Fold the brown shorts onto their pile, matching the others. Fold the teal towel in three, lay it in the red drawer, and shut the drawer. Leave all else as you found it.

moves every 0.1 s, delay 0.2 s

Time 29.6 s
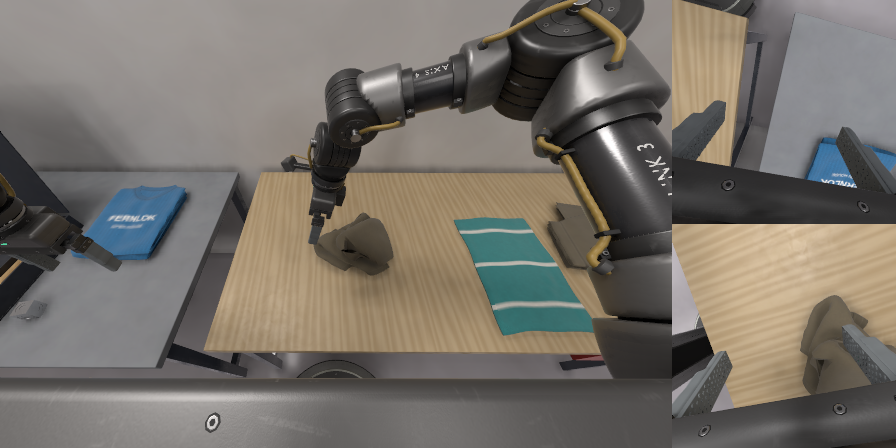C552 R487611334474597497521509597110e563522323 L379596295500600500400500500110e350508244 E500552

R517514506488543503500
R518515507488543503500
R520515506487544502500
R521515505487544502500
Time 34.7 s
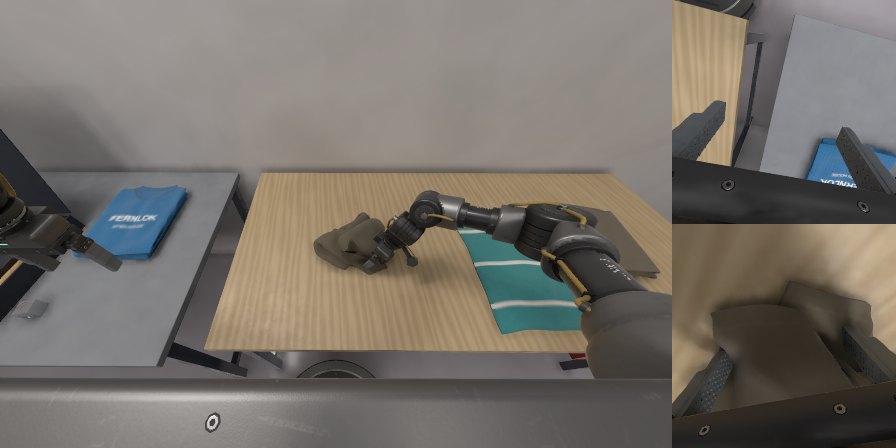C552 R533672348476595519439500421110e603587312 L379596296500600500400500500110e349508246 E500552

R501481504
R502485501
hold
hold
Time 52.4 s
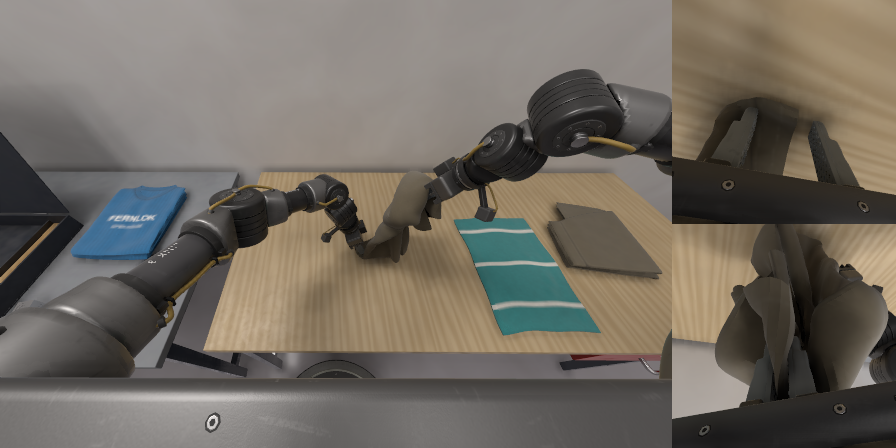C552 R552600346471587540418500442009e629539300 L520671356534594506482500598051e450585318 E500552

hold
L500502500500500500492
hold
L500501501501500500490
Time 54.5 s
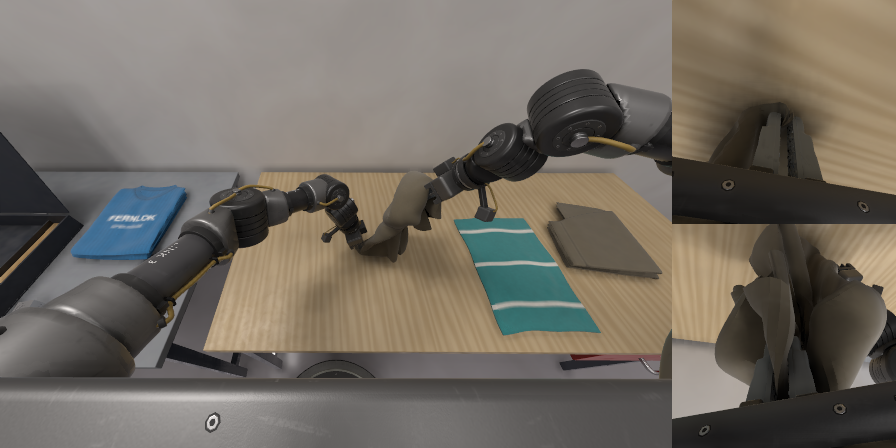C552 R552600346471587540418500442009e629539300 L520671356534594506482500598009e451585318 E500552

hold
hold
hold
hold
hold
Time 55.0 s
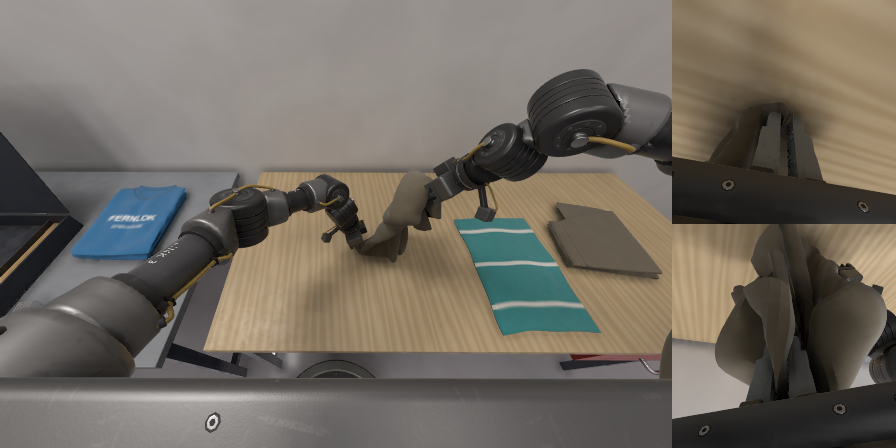C552 R552600346471587540418500442009e629539300 L520671356534594506482500598009e451585318 E500552

hold
hold
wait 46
L499500501
L499495501
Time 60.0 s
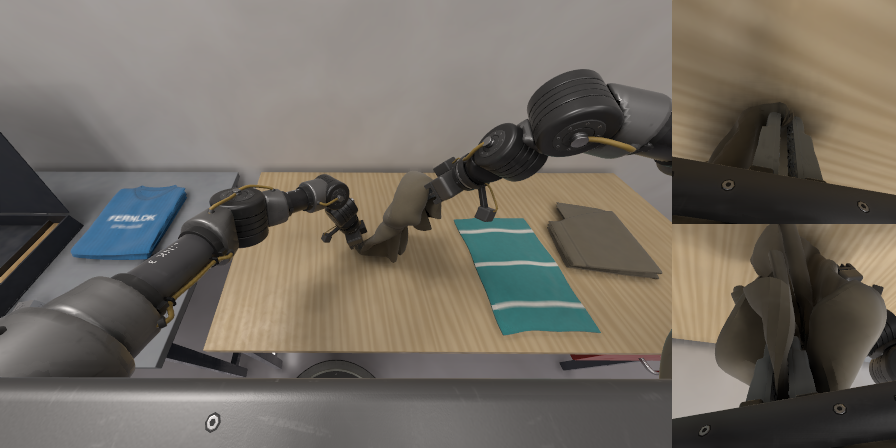C552 R552600346471587540418500442009e629539300 L520671356534594506482500598009e451585318 E500552

L500488500
L500483500500500500495
L499484499
L500490499
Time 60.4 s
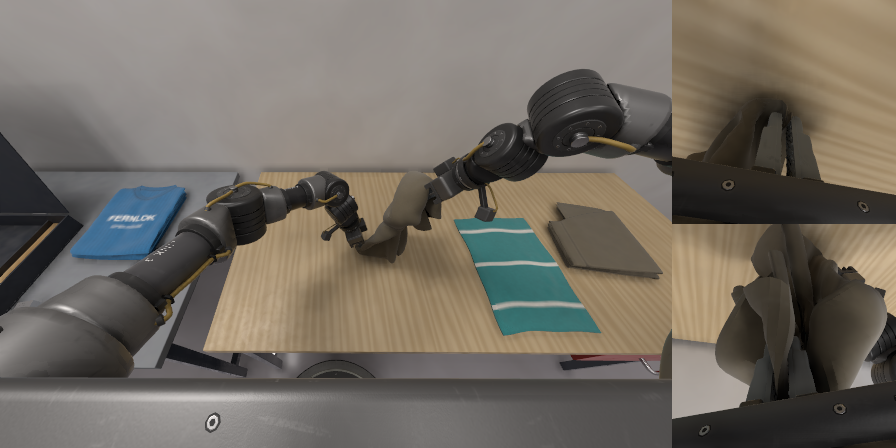C552 R552600346471587540418500442009e629539300 L520667356533594506482500598007e449583319 E500552

hold
hold
hold
hold
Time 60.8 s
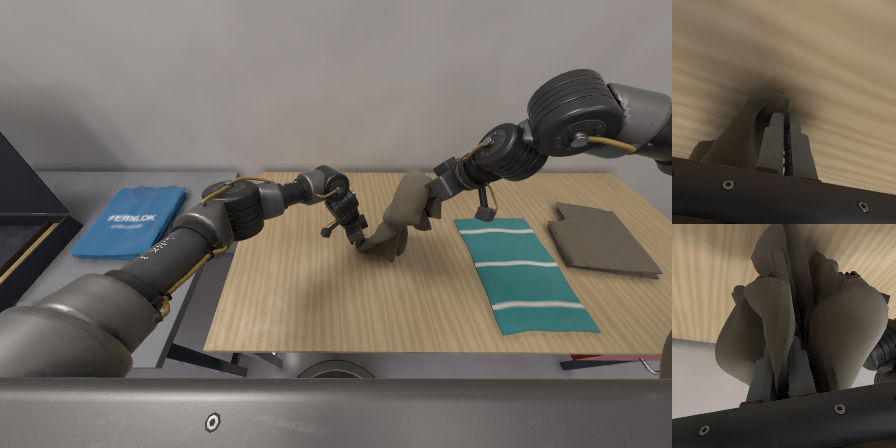C552 R552600346471587540418500442009e629539300 L520664356533594506482500598004e448582320 E500552

hold
hold
hold
hold
hold
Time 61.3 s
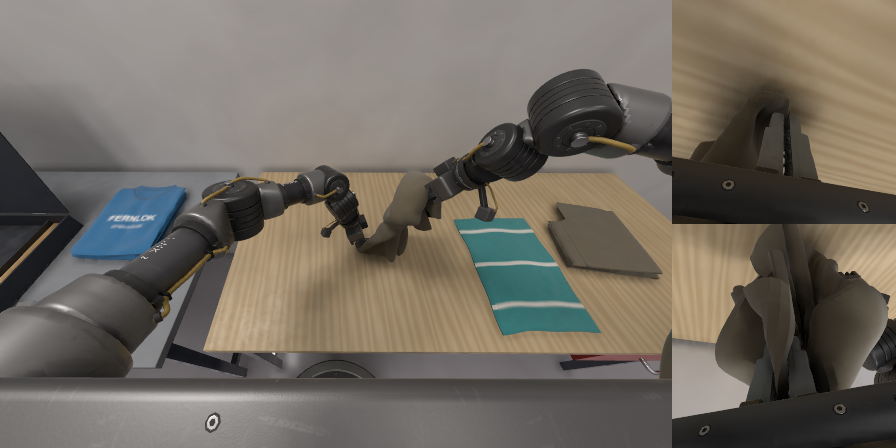C552 R552600346471587540418500442009e629539300 L520664356533594506482500598004e448582320 E500552

hold
hold
hold
hold
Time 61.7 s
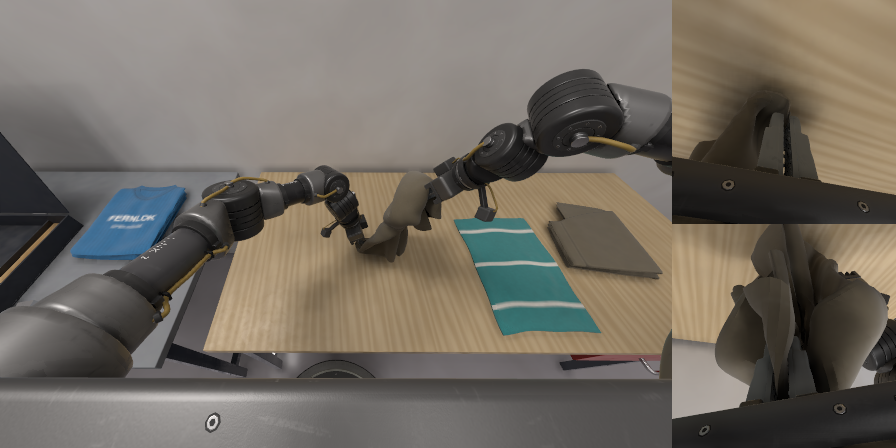C552 R552600346471587540418500442009e629539300 L520664356533594506482500598004e448582320 E500552

hold
hold
hold
hold
hold
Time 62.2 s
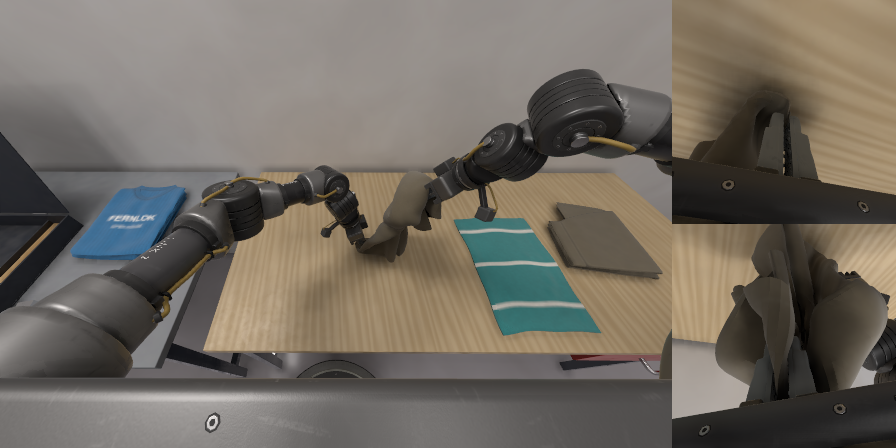C552 R552600346471587540418500442009e629539300 L520664356533594506482500598004e448582320 E500552

hold
L491490499501498499500
L483480498501497498500
L479477497500497498500
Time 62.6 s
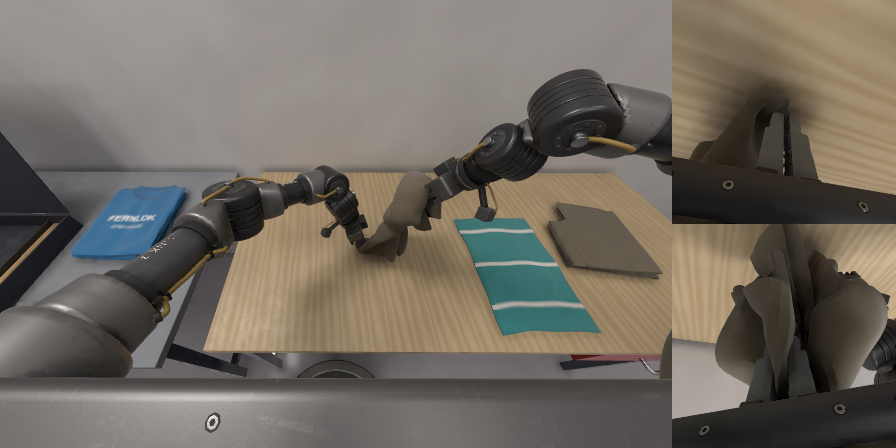C552 R552600346471587540418500442009e629539300 L519663356534594507481499598004e445582320 E500552

L480477496500497498500
L481477497500496498500
L481478497500496498500
L481478497500496498500
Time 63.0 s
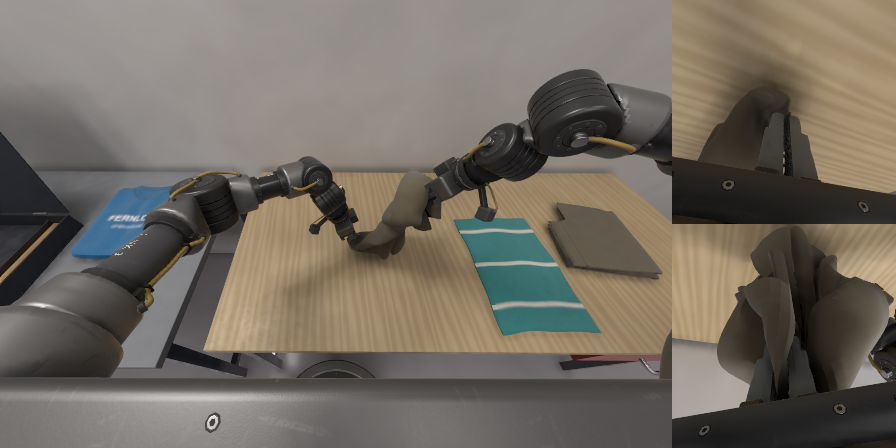C552 R552600346471587540418500442009e630539300 L511653355536593510475499597004e432579322 E500552

L480478497500497498500
L480477497500497498500
L480477497500496498500e476488500
L482476497501496498500
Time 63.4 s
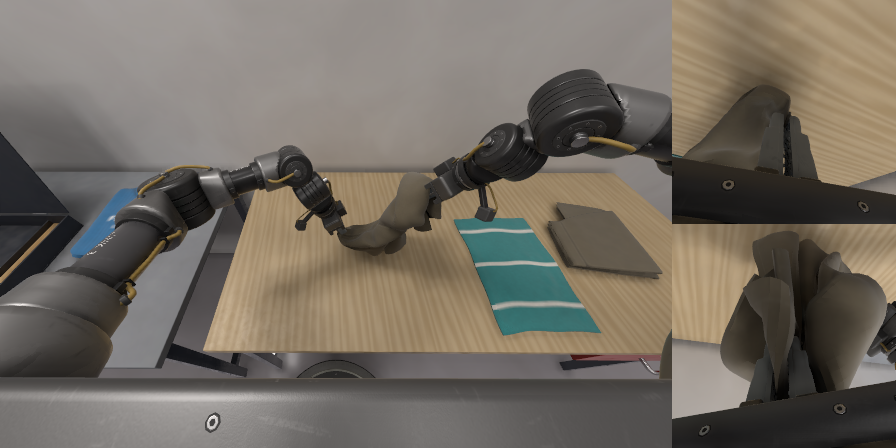C552 R552600346471587540419500442009e630539300 L502643353538592512470500595004e420576321 E500552

L482474497501496499500
L482474496500496499500e479483499
L482474497500496498500e478477499
L482474497500496498500e478478498
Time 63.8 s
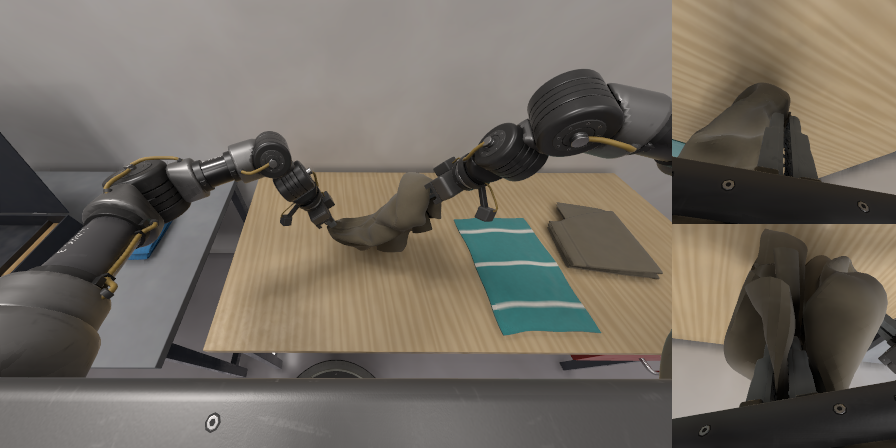C552 R552600346471587540419500442009e629539300 L494632352540590516464499593004e410570321 E500552

L483473497501496498500e478483496
L483473497501497498500e481482496
L482474497500497498500e479475495
L482474497500496498500e479475494
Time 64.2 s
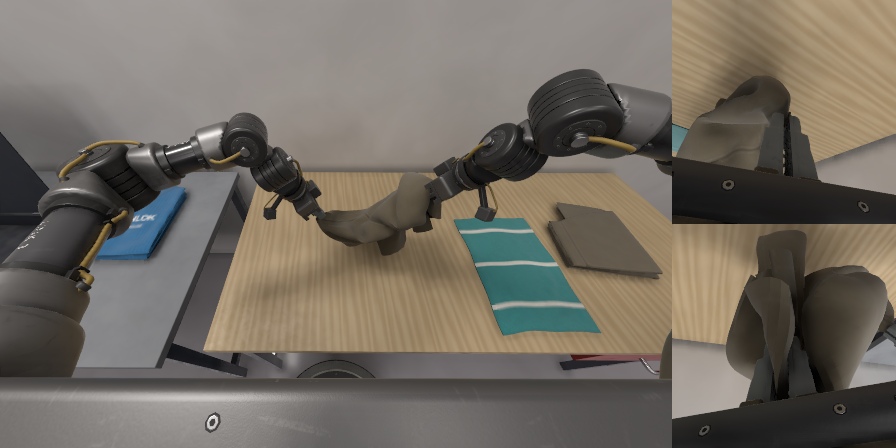C552 R552600346471587540419500442009e630539300 L486620351541589520459499591004e400561319 E500552

L482473497501496498500
L482473496501496498500
L482474497501496499500e482480492
L482474497500496499500e482475491
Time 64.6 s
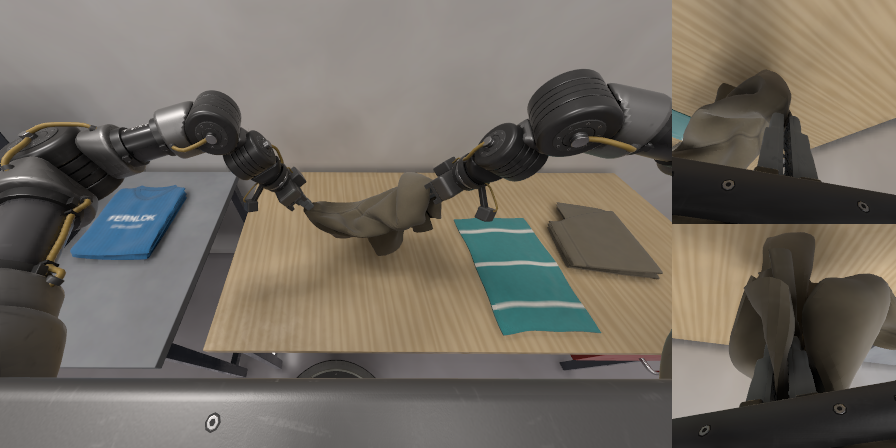C552 R552600346471587540419500442009e629539300 L478609349543587523454499589004e391552316 E500552

L484475497500496498500e484478490
L490485498e488489493
hold
hold
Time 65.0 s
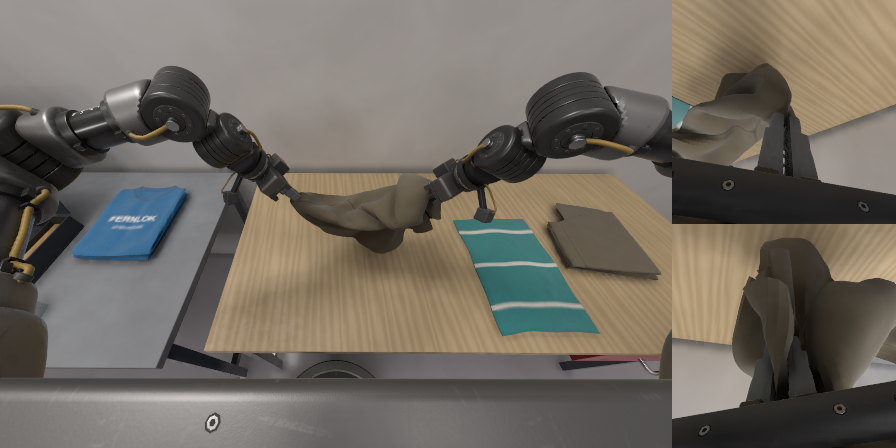C552 R552600346471587540419500442009e630540300 L472600348543586526449500586004e385545313 E500552

hold
hold
L500499499
hold
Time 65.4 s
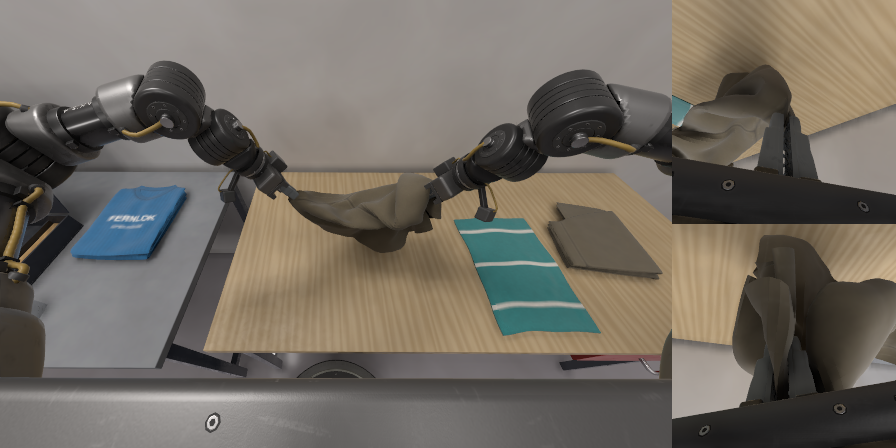C552 R552600346471587540419500442009e629539300 L472600348543586526449500586004e384545312 E500552

hold
hold
hold
hold
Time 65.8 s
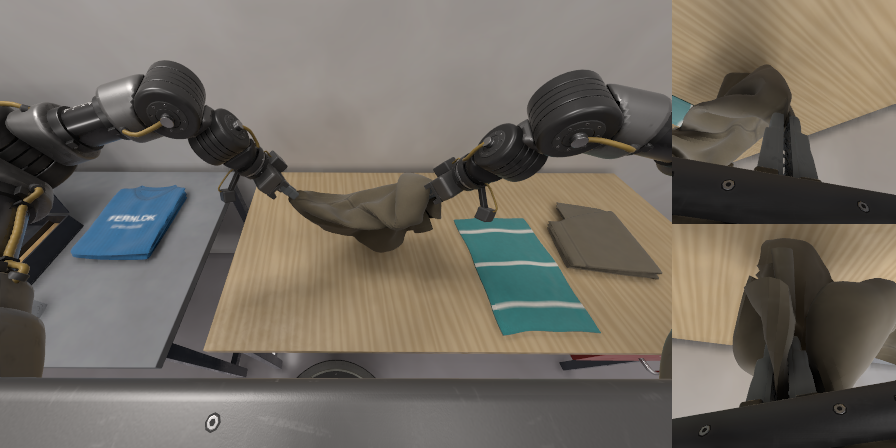C552 R552600346471587540419500442009e630539300 L472600348543586526449500586004e385544313 E500552

hold
hold
hold
hold
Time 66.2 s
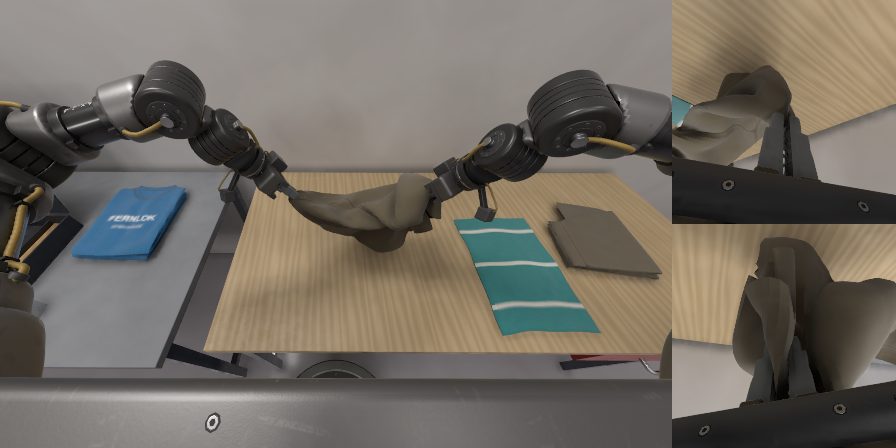C552 R552600346471587540419500442009e629539300 L472600348543586526449500586004e385544313 E500552

hold
hold
hold
hold
hold
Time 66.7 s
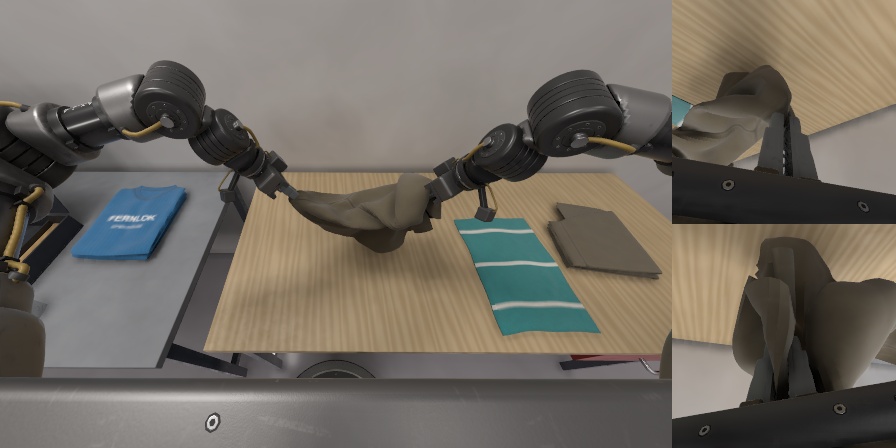C552 R552600346471587540419500442009e629539300 L472600348543586526449500586004e385544313 E500552

hold
hold
hold
hold
